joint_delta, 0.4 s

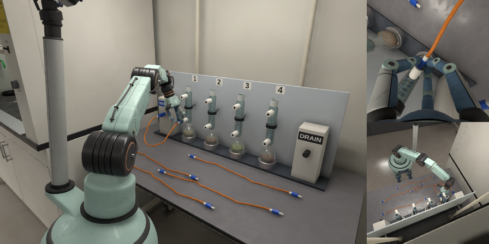R joints -32 55 43 -23 77 -54, 599 288 154, 14 -27 -95, 0 96 -27, 6, tips 0 -24 145, 6 1 146, -3 1 146. Torso joints 264. Base. Camera -368 -545 629, 72 59 -35, 63 -77 -1

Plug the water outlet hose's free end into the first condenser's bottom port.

R500486527498484500536t500527485i463481461m536480460 B500500500
